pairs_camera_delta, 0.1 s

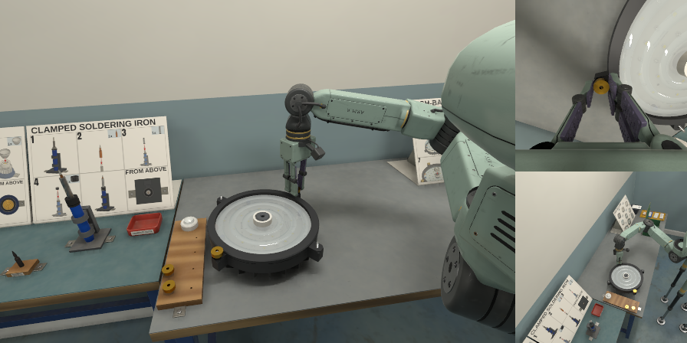R 111 41 750, 4 88 47, -81 30 -51, 24. Base. Camera 493, -4 -88 -47

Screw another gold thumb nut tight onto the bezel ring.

position x=+0 y=+0 z=+0 rotation rx=+0.2 ry=+5.7 rz=+3.1 grip=-7
